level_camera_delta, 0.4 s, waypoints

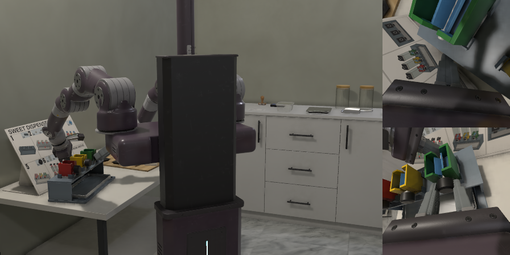R -406 473 1827, -81 58 -4, 17 30 94, 31. L -528 515 1840, 19 85 50, 14 48 -87, 0. Base. Camera 592, 0 19 98, 100 1 0

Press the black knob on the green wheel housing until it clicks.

R488502502501501502491 L506500499500501497500 B500500500
